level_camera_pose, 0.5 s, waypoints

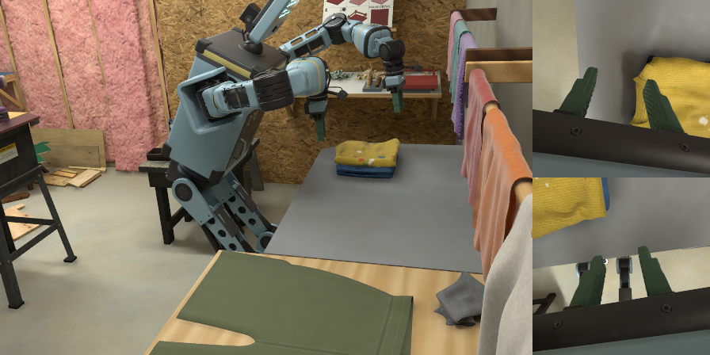R 149 517 1614, 7 100 -2, -21 0 -98, 39. L 456 502 1843, 13 99 -8, -43 -2 -90, 54. Base. Camera 1512, -3 38 93, 100 7 0
R537629654507600498479500402039 L614626711513599492457498410054 B500500500

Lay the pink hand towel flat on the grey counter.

R537627621513599496476499403039 L612622729522597485445500417050
